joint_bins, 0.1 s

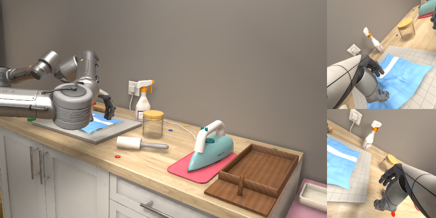R joints 76 38 -52 95 -130 91 -118, 664 -31 123, 1 0 -100, 100 2 1, 51, tips 13 18 134, 25 85 135, 6 86 135, -11 86 131. L joints 55 57 -45 122 48 -91 67, 653 223 123, 0 0 -100, -100 -2 0, 52, tips 13 -17 134, 25 -85 136, 6 -85 135, -11 -87 131. Torso joints 712. Base. Camera 230 -1124 471, 55 80 -25, 83 -56 5

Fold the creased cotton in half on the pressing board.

128 125 127 125 127 127 128 130 128 128 128 128 128 128 128 128 128 128 128 128 128 126 126 126 126 128 128 131 128 128 128 128 128 128 128 128 128 128 128 128 128 128 128 128
